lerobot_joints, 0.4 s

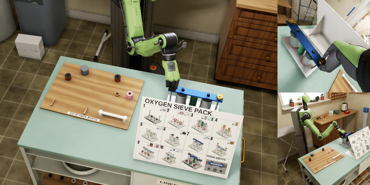R joints 33 14 106 -105 20, 585 -271 150, 0 0 -100, 91 -41 0, 14, tips 14 26 125, 16 67 125, 7 44 67, -10 42 59. Torso joints 706. Base. Camera 1391 -1109 1500, -49 39 -78, 58 81 4
{"j1.pos": 33.3, "j2.pos": 14.4, "j3.pos": 106.0, "j4.pos": -104.9, "j5.pos": 20.2, "grip.pos": 15, "thumb_x.pos": 14.0, "thumb_y.pos": 26.1, "thumb_z.pos": 124.5, "index_x.pos": 15.5, "index_y.pos": 67.2, "index_z.pos": 125.5, "middle_x.pos": 6.8, "middle_y.pos": 43.8, "middle_z.pos": 66.7, "ring_x.pos": -9.9, "ring_y.pos": 42.1, "ring_z.pos": 59.5, "t1.pos": 706.2, "forward.pos": 0.0, "left.pos": 0.0, "turn_left.pos": 0.0}

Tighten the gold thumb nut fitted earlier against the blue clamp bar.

{"j1.pos": 33.3, "j2.pos": 14.3, "j3.pos": 106.0, "j4.pos": -104.9, "j5.pos": 20.2, "grip.pos": 26, "thumb_x.pos": 15.3, "thumb_y.pos": 19.4, "thumb_z.pos": 124.5, "index_x.pos": 15.4, "index_y.pos": 74.1, "index_z.pos": 125.4, "middle_x.pos": 6.8, "middle_y.pos": 43.8, "middle_z.pos": 71.2, "ring_x.pos": -9.9, "ring_y.pos": 41.1, "ring_z.pos": 63.0, "t1.pos": 706.2, "forward.pos": 0.0, "left.pos": 0.0, "turn_left.pos": 0.0}
